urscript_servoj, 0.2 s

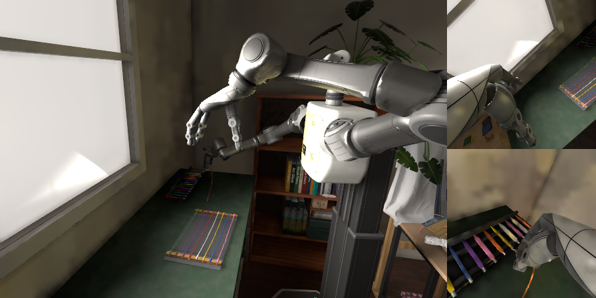R joints 16 64 -35 91 22 -69 115, 613 -606 96, 28 7 -96, 27 -96 0, 0, tips 18 43 122, 19 58 123, 7 49 68, -11 47 60. L joints 55 112 -26 130 109 -65 27, 482 380 548, 0 0 -100, -94 34 0, 104, tips 9 10 133, 25 -112 135, 6 -113 135, -11 -113 131. Torso joints 828. Base. Camera 451 1007 718, 2 -96 -29, -100 -3 2
servoj([0.2833, 1.1084, -0.6099, 1.5967, 0.3772, -1.1982, 2.0135]) # right
rq_move(255) # right
set_thumb([0.018, 0.043, 0.122]) # right
set_index([0.019, 0.058, 0.123]) # right
set_middle([0.007, 0.049, 0.068]) # right
set_ring([-0.011, 0.047, 0.060]) # right
servoj([0.9684, 1.9510, -0.4587, 2.2738, 1.8970, -1.1318, 0.4687]) # left
rq_move(0) # left
set_thumb([0.009, 0.010, 0.133]) # left
set_index([0.025, -0.112, 0.135]) # left
set_middle([0.006, -0.113, 0.135]) # left
set_ring([-0.011, -0.113, 0.131]) # left
set_torso([0.828])
set_base([0.000, 0.000, 0.0000])

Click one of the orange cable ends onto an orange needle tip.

servoj([0.2823, 1.0799, -0.5847, 1.4678, 0.3912, -1.2571, 2.1005]) # right
rq_move(254) # right
set_thumb([0.019, 0.053, 0.118]) # right
set_index([0.021, 0.050, 0.119]) # right
servoj([0.9669, 1.9517, -0.4601, 2.2756, 1.8953, -1.1291, 0.4692]) # left
set_torso([0.829])
set_base([0.000, 0.000, -0.0002])
